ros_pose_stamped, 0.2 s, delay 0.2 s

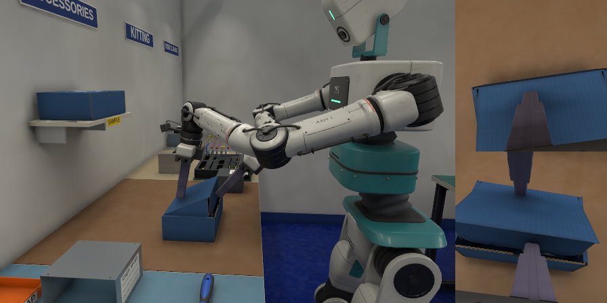R 481 -14 103, 64 0 -77, 0 -100 0, 0. L 602 19 107, 19 0 -98, -1 -100 0, 0. Base. Camera 387 946 449, 7 -97 -21, -100 -8 1
right_pose: {position: {x: 0.4808, y: -0.0143, z: 0.1027}, orientation: {x: 0.940, y: -0.001, z: 0.340, w: 0.002}}
right_gripper: {position: 0.0000}
left_pose: {position: {x: 0.6025, y: 0.0188, z: 0.1072}, orientation: {x: 0.995, y: -0.003, z: 0.095, w: 0.001}}
left_gripper: {position: 0.0000}
base: {forward: 0.0000, left: 0.0000, turn_left: 0.000}

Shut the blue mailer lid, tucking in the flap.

right_pose: {position: {x: 0.4804, y: -0.0146, z: 0.1007}, orientation: {x: 0.940, y: -0.001, z: 0.342, w: 0.002}}
left_pose: {position: {x: 0.6000, y: 0.0196, z: 0.0999}, orientation: {x: 0.996, y: -0.004, z: 0.089, w: 0.000}}
base: {forward: 0.0002, left: 0.0000, turn_left: 0.000}
